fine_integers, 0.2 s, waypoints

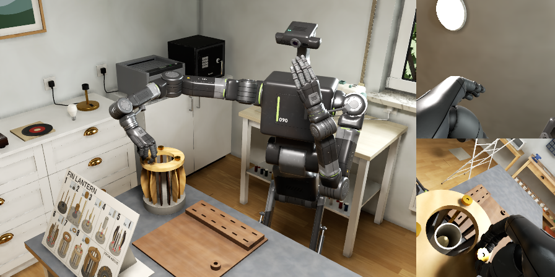R 419 -497 1080, -1 -1 -100, 18 98 -1, 17, tips 15 31 124, 24 62 125, 6 64 125, -10 40 61, -21 39 55. L 221 38 1453, -58 -62 53, -65 -4 -76, 96, tips 15 12 123, 21 -106 124, 4 -106 125, -13 -107 122, -28 -104 102. Base. Camera 1668 295 1885, -83 -35 -44, -39 92 0
41851,-49672,107977,-2756,-31250,140,1702,1474,3087,12367,2398,6179,12514,583,6399,12505,-973,4001,6124,-2057,3910,5536,22141,3771,145325,-1755,-11657,17356,9600,1506,1197,12310,2108,-10566,12423,398,-10620,12530,-1253,-10690,12154,-2813,-10438,10222,0,0,0

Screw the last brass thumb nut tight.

41920,-49701,108039,-10706,-29547,80,287,1623,4191,12117,2246,5431,12314,596,5753,12295,-978,4008,5910,-2068,3910,5405,22196,3812,145310,-1752,-11650,17358,9600,1502,1195,12310,2112,-10563,12425,397,-10616,12531,-1257,-10692,12153,-2817,-10435,10224,-30,23,2
